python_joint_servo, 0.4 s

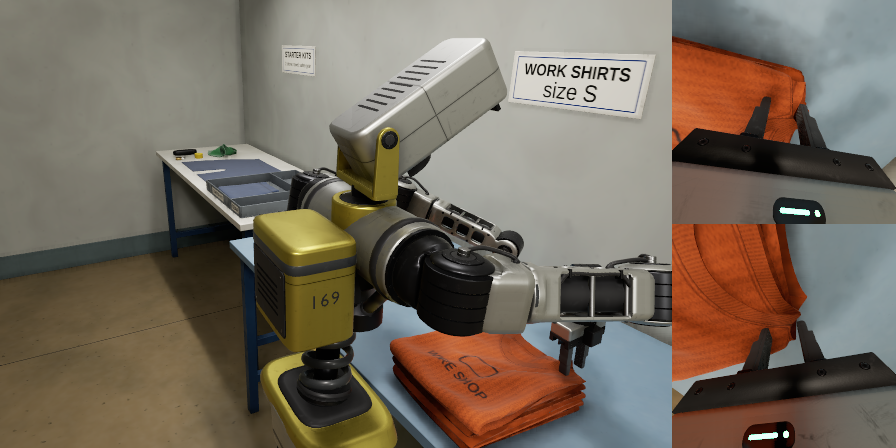R joints 86 19 -110 73 -92 65 -34, 523 -92 90, 8 0 -100, 100 0 8, 37. L joints 80 24 -101 78 79 -71 -32, 511 103 89, 8 0 -100, 100 1 8, 37. Torso joints 481. Base. Camera -344 -644 724, 43 83 -34, 89 -45 2
right.servo_j([1.493, 0.324, -1.925, 1.280, -1.605, 1.141, -0.585])
right.gripper.move(0.037)
left.servo_j([1.390, 0.410, -1.758, 1.369, 1.380, -1.242, -0.551])
left.gripper.move(0.037)
torso.move(0.481)
base.move(0.000, 0.000, 0.000)

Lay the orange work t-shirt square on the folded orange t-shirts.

right.servo_j([1.477, 0.327, -1.933, 1.274, -1.616, 1.123, -0.587])
left.servo_j([1.375, 0.402, -1.761, 1.350, 1.372, -1.229, -0.557])
